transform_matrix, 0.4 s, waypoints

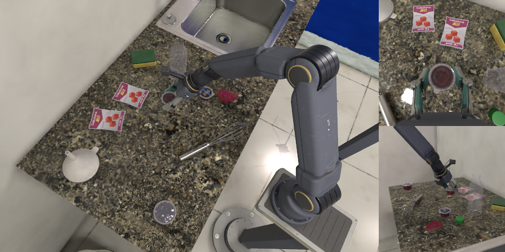R 619 -42 78, 48 31 -82, 55 -84 0, 54. Camera 318 311 821, 22 -38 -90, -79 -61 7
matrix: 0.682 0.548 0.484 0.619 0.449 -0.836 0.315 -0.042 0.578 0.003 -0.816 0.078; gripper: 0.054

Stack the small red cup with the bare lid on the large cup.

matrix: 0.427 0.852 0.301 0.534 0.698 -0.523 0.489 0.069 0.575 0.001 -0.818 0.094; gripper: 0.052
